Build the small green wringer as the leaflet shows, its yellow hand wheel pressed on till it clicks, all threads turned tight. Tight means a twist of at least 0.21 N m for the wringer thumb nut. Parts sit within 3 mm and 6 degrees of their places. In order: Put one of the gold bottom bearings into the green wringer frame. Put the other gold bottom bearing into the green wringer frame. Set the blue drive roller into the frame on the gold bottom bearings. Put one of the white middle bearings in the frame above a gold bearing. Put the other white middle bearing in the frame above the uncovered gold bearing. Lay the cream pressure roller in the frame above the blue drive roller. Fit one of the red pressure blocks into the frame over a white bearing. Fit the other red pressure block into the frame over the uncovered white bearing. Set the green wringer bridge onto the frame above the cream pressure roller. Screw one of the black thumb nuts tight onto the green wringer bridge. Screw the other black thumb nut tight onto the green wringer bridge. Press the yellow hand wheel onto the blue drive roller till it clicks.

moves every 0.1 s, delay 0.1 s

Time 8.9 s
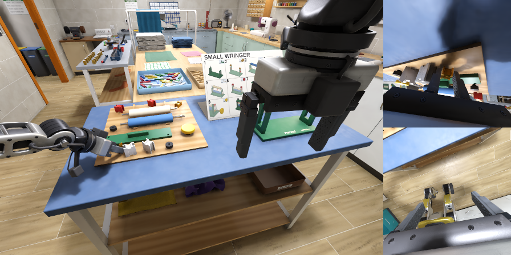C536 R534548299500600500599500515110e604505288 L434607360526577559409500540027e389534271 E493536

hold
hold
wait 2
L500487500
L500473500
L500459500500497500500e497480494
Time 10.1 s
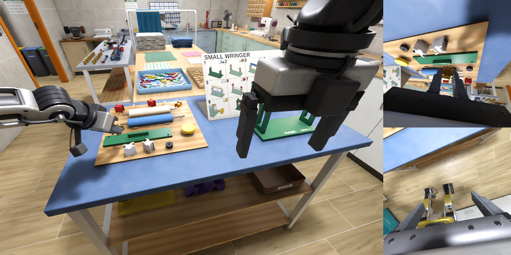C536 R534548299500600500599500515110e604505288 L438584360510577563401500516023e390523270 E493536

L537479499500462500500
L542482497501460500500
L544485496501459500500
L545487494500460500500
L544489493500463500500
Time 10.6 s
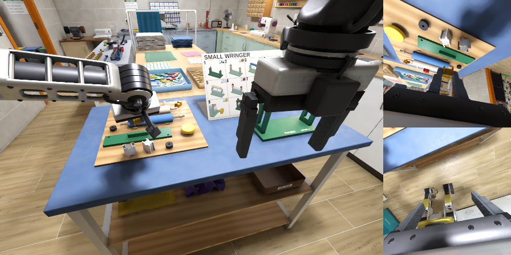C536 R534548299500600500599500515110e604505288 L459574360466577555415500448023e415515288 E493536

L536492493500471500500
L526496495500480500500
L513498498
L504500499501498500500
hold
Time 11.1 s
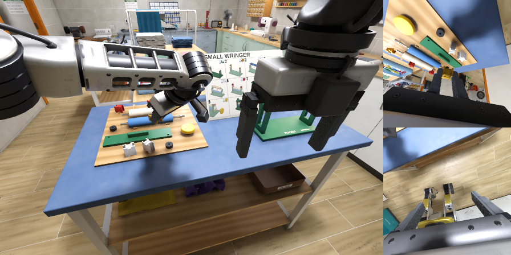C536 R534548299500600500599500515110e604505288 L473572358448577538440499420023e443517296 E493536

L499499500500500500500
hold
hold
R500499500
R500494500e500495500 L500495500e501492499
R500486500e500486500 L500486500e501483499
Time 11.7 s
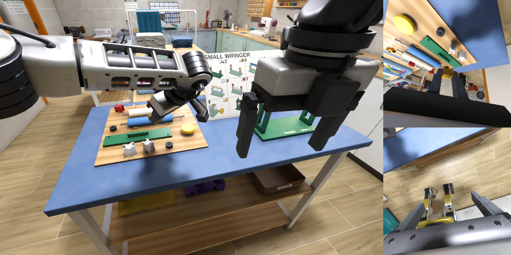C536 R534548299500600500599500515110e604505288 L473571358448577538441500420023e443517296 E493536

R500479500e500479500 L500477500e501478500
R500474499e499476500 L501474500e500476500
R500473500e499476500 L500473500e500475499
R500476500e499478500 L500476500e500477500
R500482500e500480500 L500481500e500480500
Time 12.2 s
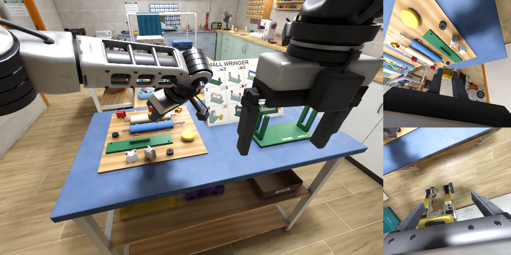C536 R534546299500600500599500515110e604504288 L473570358448577538440500420023e443516295 E493536

R500490500e501484500 L500489500e500486501
Re501493500
R500500500
hold
hold
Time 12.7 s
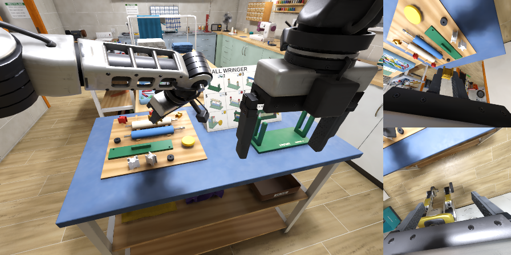C536 R534548299500600500599500515110e605505288 L473572358448577538440500420023e443517296 E493536

hold
B500500498
B500500492
B500500484
B500500474
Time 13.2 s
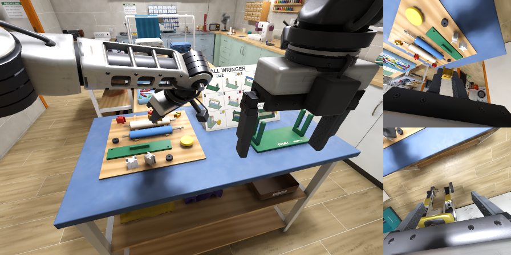C536 R534548299500600500599500515110e604505288 L473571358448577538440500420023e443517295 E493536

L501500500 B500500466
B500500458
R501500499 L501500500 B500500450
L501499500 B500500443
B500500437
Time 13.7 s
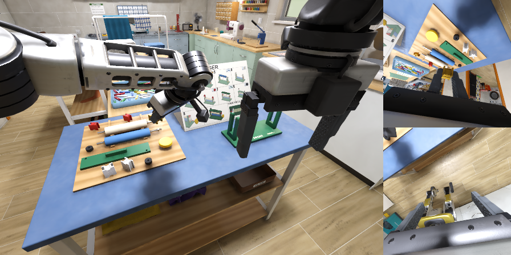C536 R534548299500600500599500515110e603505290 L473571358448577538440500420023e442517294 E493536

L501499500 B500500431
B500500426
B500500422
B500500420
B500500418
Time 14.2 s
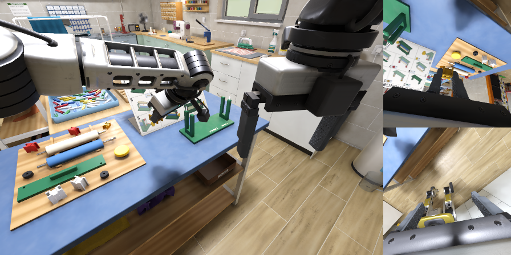C536 R534548299500600500599500515110e603505291 L473571358448577538440500420023e441517294 E493536

L500500500 B500500417
R501500500 B500500416
B500500417
B500500419
B500500422
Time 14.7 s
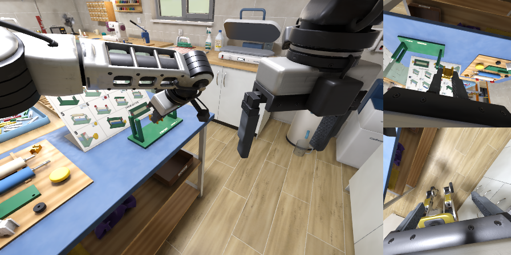C536 R535548299500600500599500515110e603505290 L473571358448577538441500420023e441517294 E493536

B500500425
B500500430
B500500436
R499499500 B500500442
B500500448
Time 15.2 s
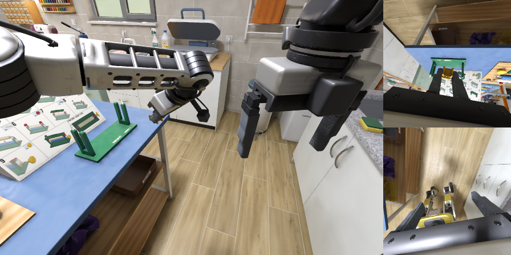C536 R535548299500600500599500515110e603505290 L473571358448577538441500420023e442517294 E493536

B500500456
L499500499 B500500464
B500500472
R499500500 L499499500 B500500481
B500500490
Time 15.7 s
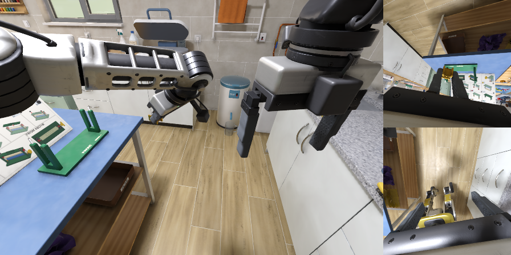C536 R534547299500600500599500515110e604505288 L473571358448577538440500420023e443517295 E493536

L499500500
hold
hold
hold
R500500500
hold
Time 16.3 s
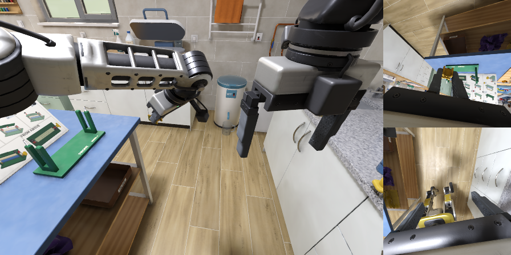C536 R534547299500600500599500515110e605505288 L473571358448577538440500420023e443517296 E493536

hold
B503500502
B510500508
B521500518
B533501528
L498501502 B543502536
B552502542
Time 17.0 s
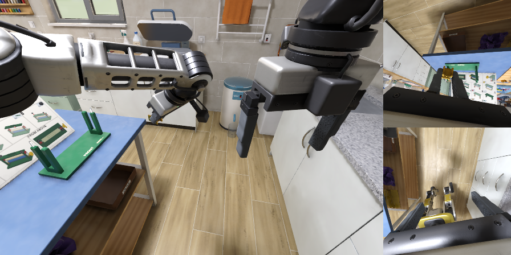C536 R534547299500600500599500515110e604505288 L473571358448576538440500420023e443517296 E493536

R499500501 B558502548
B563503553
B566504556
B568504557
R499500500 L499500500 B567503556
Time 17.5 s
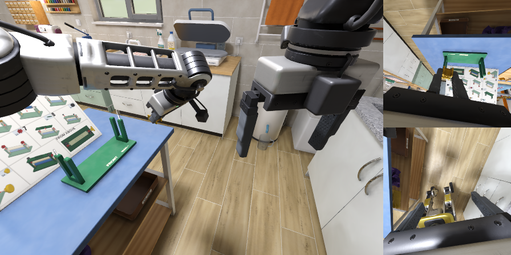C536 R534547299500600500599500515110e604505288 L472571358448577538440500420023e443516296 E493536

B564503553
B559503549
B552502544
B544501538
B535501529
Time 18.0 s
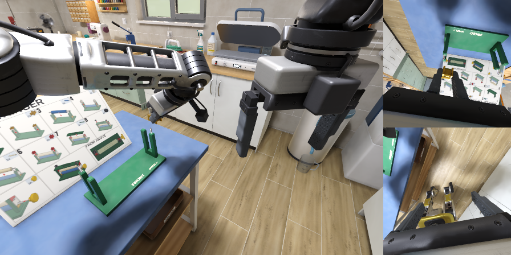C536 R534547299500600500599500515110e604504287 L472571357448577538440500420023e443516295 E493536

B524501520
L501499499 B513500511
R501499497
hold
R501500499 L501499499
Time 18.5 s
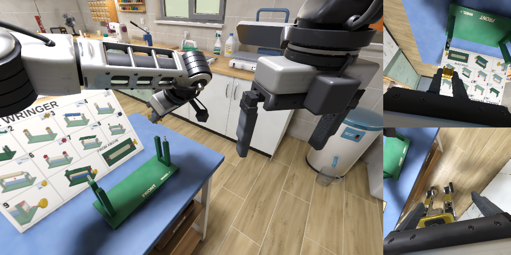C536 R534547299500600500599500515110e605504288 L473571358448577538440500420023e443517295 E493536

hold
hold
hold
hold
E502501
E518505
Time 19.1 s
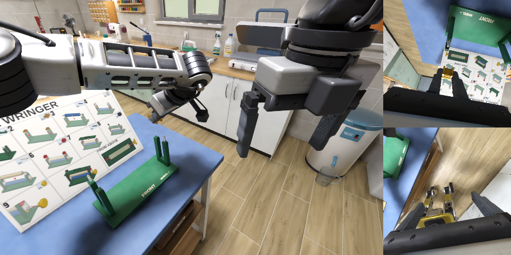C536 R534547299500600500599500515110e604505288 L473571358448577538440500420023e443517296 E493536

E547513
E581523
E607530
E617533
E607530
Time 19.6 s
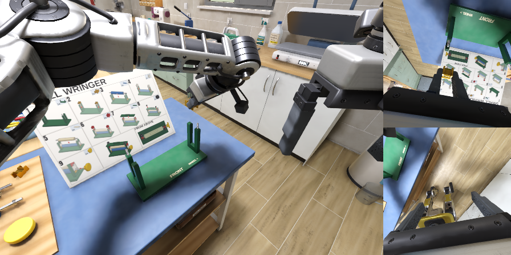C540 R552546289500600500599500487110e616503258 L508570361460577551421500439023e463515310 E509540

E580523
hold
hold
hold
hold
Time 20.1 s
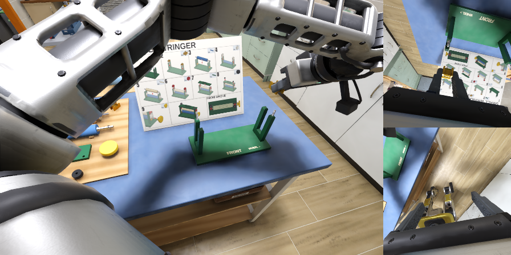C547 R571544265500600500586500449110e618501212 L559568349484577562403500475023e497513320 E532547

hold
hold
hold
L504510501
L507521502500499500500
L507529503
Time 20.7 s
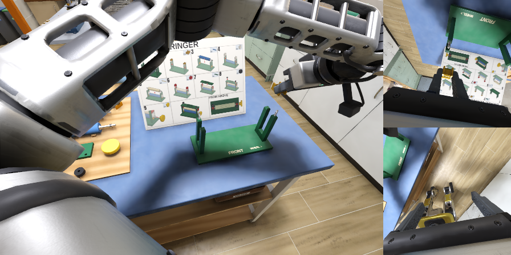C547 R571544265500600500586500449110e618501211 L561570349484577562403500475023e499514320 E532547

L504529502
L502519501
hold
L500500500
hold
L500501500
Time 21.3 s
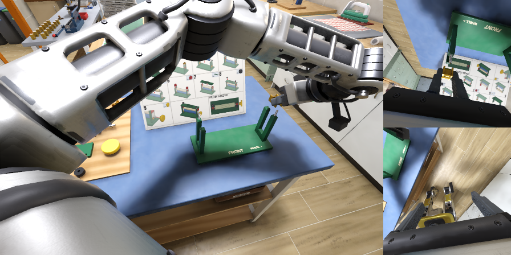C547 R571544265500600500586500449110e618501211 L563580350484577562403500475023e502520319 E532547

L499509500501499500500
L499517499
L500518499
L500516499
L500514499
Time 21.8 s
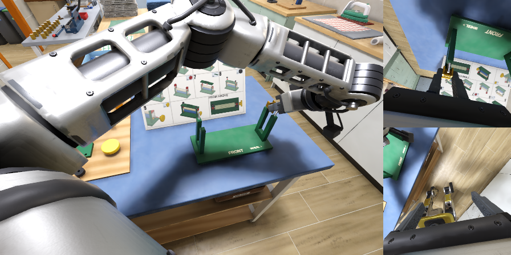C547 R571544265500600500586500449110e618501211 L563586350483576563404500474023e503523319 E532547

L500515500
L500518500
L500521500
L500522500
L500523500
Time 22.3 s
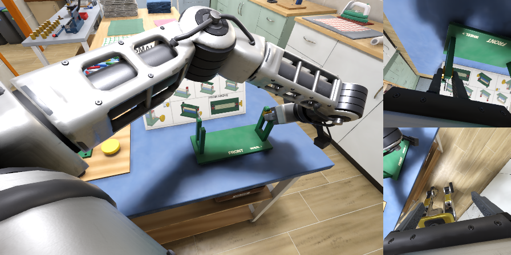C547 R571544265500600500586500449110e618501211 L563596350483576563404500474023e504529318 E532547

L500523500
L500523500
L501520500
L500518499
L500513500
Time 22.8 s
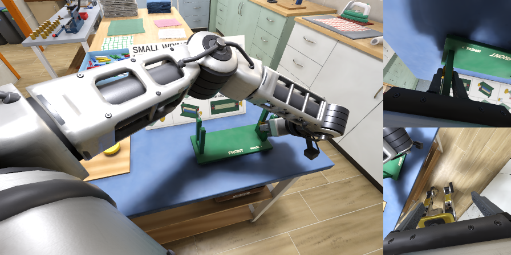C547 R571544265500600500586500449110e618501211 L563608350483576563404500474023e506537317 E532547

L500509500
L500504500
hold
hold
L500501500500500500510
L500501500500500500508
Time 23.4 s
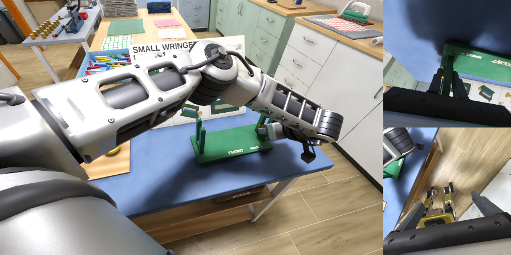C547 R571544265500600500586500449110e618501211 L563611350483576563403500474023e506539316 E532547

hold
hold
hold
hold
L500487500
L500472500
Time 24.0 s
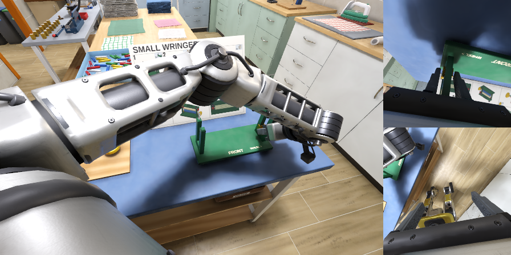C547 R571544265500600500586500449110e618501211 L563612350483576563403500474031e506540316 E532547

L500460500
L499454501
L498452506500501500500
L493453512500503500503
L476461518499505500500
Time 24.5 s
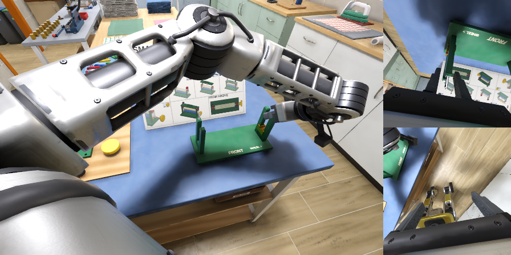C547 R571544265500600500586500449110e618501211 L562591351484576563403500475031e503527319 E532547

L458469521499507500500e449467526
L445478519500509500500
L439484515500508500500
L437490512500507500500
L437493510500507500503
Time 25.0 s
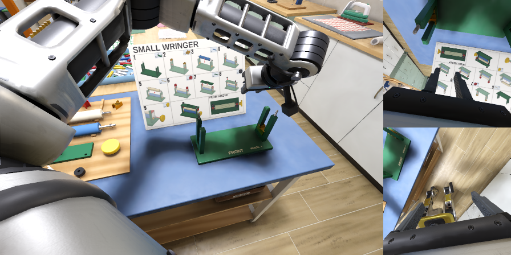C547 R571544265500600500586500449110e618501211 L540576359492576564401501488034e476512330 E532547

L437496509500508501500
L436497509500507501500e428498496
L436499508500507501500
L436500507499507500500
L436502507499506500500
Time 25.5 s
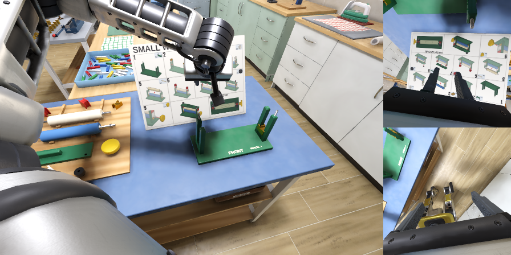C547 R571544265500600500586500449110e618501211 L506573364501576565400500502037e436510330 E532547

L435503508500506500503
L435505508500506501500
L435507508500506501500
L436509508500507500500
L436510508500507500500
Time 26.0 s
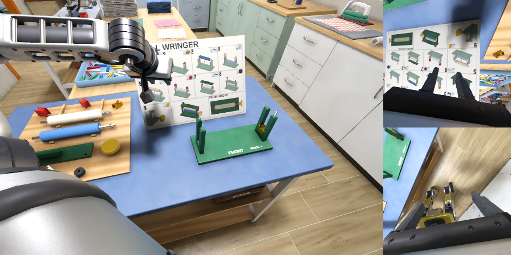C547 R571544265500600500586500449110e618501211 L472575367509577564401500514040e398528309 E532547

L436512508500507501500
L437514509500507501500
L438518510500507500500
L440521511500508500500e494517465
L443527513500508501500e498513478
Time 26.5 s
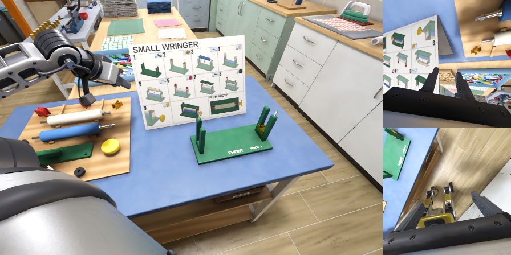C547 R571544265500600500586500449110e618501211 L438582371518577562404501527040e385547280 E532547

L448532516500508501500e499507489
L459540519500508501500e501502503
L471544520501508501500e503500513
L487539518501506501500e504499517
L498529513500504500500e504498517
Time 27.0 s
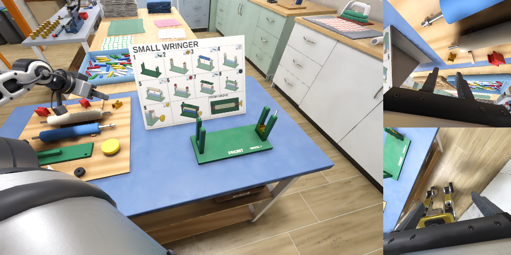C547 R571543265500600500586500449110e618501211 L414601379527577558409501541040e385551276 E532547

L503515507e503499511
hold
hold
hold
hold
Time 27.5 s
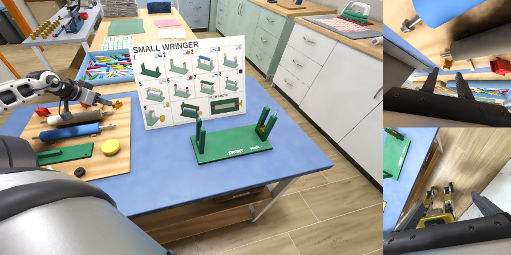C547 R571544265500600500586500449110e618501211 L413608382529577557410501544040e386551281 E532547

hold
L504508508501501501500e502492513
L507517516e505483526
L508520519e509477535
L507519517
L505516513
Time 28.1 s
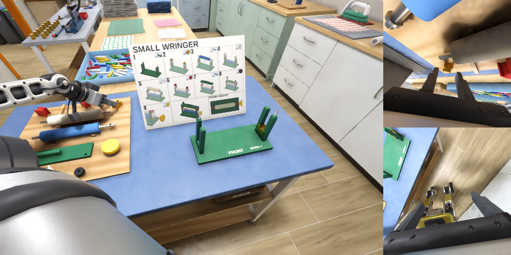C547 R571543265500600500586500449110e618501211 L416614388529577558411500545040e388545290 E532547

L504514509
L503508506
L502502502500500500500
hold
L500500499500500500470
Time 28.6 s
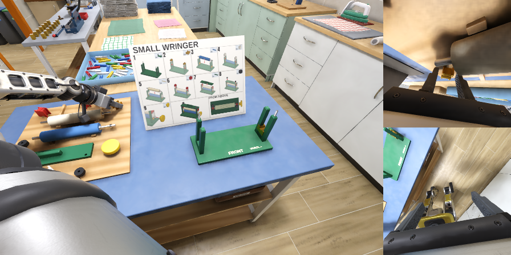C547 R571544265500600500586500449110e618501211 L418620392528576558411499545040e393536302 E532547

hold
hold
hold
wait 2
L501487500
L502472497499502499500
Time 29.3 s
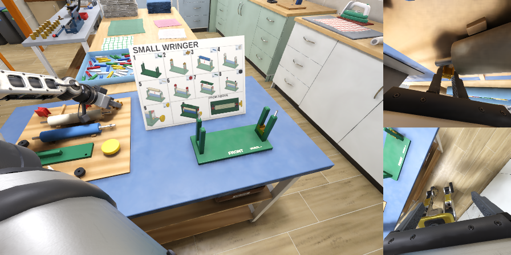C547 R571544265500600500586500449110e618501211 L417620392528576558410499545023e393536302 E532547

L506459483500513499500e483505471
L513455466500527500500e483504466
L527457457500536500500
L542462455500539499500
L552468456500540499500
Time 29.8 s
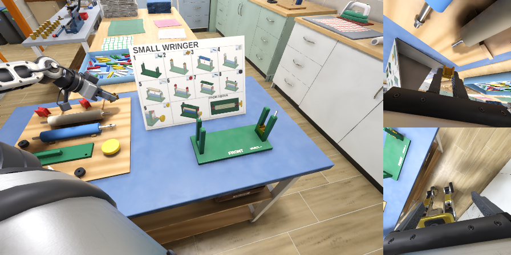C547 R571544265500600500586500449110e618501212 L424601380545577545429500571023e386539287 E532547

L556473457500540499500
L558476458500539499500e506498516
L559478459500539499500e509496522
L561480461500539500500e514492531
L561483462499539500500
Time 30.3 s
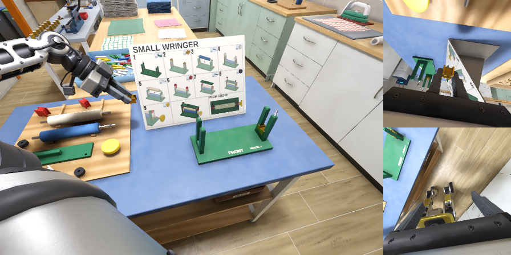C547 R571543265500600500586500449110e618501211 L452586359564577505493500600023e387538290 E532547

L560485464499539499500
L560487466499540499500
L559489469500540500500
L558492473500540500500e559477551
L555496479500540499500
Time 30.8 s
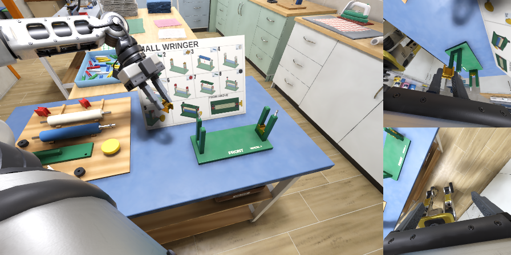C547 R571543265500600500586500449110e618501211 L485579341550577460561501579023e403529315 E532547

L549500486500539499500
L535505495500531500500
L521507502500522500500
L509505503500511499500
hold
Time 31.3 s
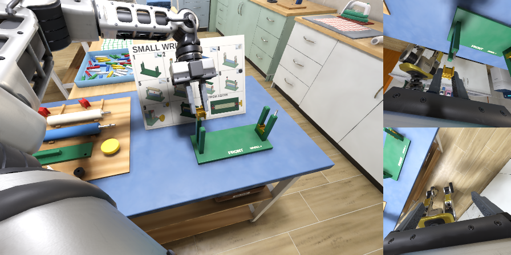C547 R571543265500600500586500449110e618501211 L506579335518576438596501529023e435524333 E532547

hold
L499509502501500500500
L499518503
L499521502
L500517501
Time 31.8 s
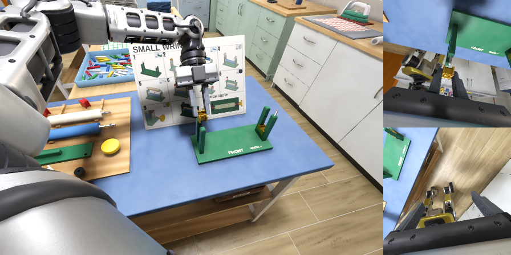C547 R571543265500600500586500449110e618501211 L507583336517577438597500526023e437526334 E532547

L500515501
L500515500
L500518500
L500521500e505504501
L500523501e507506502
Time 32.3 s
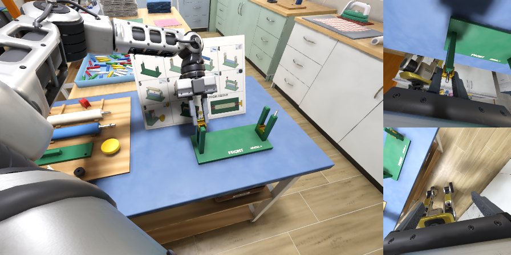C547 R571543265500600500586500449110e618501211 L507593337517577438597500526023e439530334 E532547

L500523501
L499524500
L499523500
L500520501
L500518501
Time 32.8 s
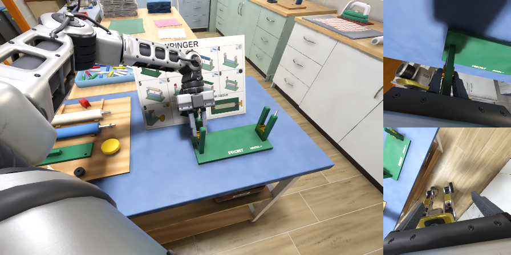C547 R571543265500600500586500449110e618501211 L507605336517577438597500526023e441535335 E532547

L500514501
L500510501
L500505501
hold
L499501500501500501500
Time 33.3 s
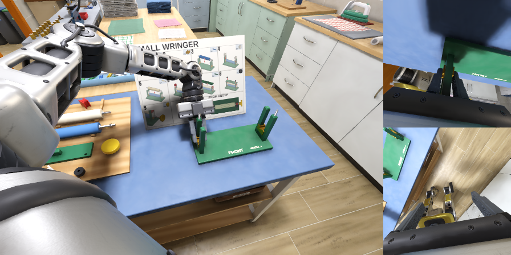C547 R571543265500600500586500449110e618501211 L507611337517576438597500526023e443538335 E532547

hold
hold
L500500500500500500500
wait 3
L500500500500500500510
L500500500500500500508
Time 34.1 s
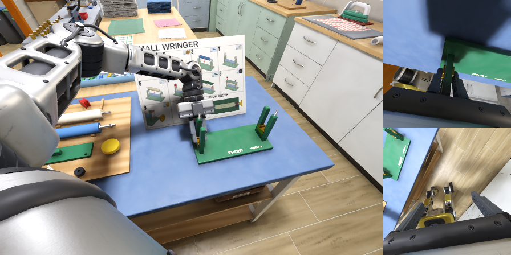C547 R571543265500600500586500449110e618501211 L507611337517577438597500526024e443538335 E532547

hold
hold
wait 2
L500487500
L500473500500500501500
L500459500
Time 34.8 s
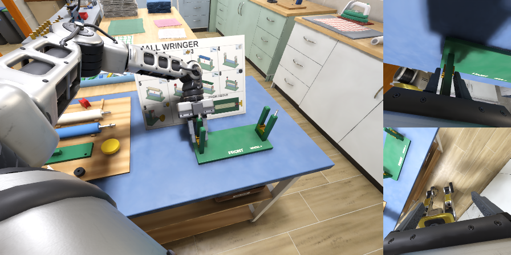C547 R571543265500600500586500449110e618501211 L507610336516577438597500526031e442537335 E532547

L500452500500500500503
L498447501501497500500e485475496
L492448502503493501505e478474493
L475454504506485503500e458478485
L457463507509478504504e440487475
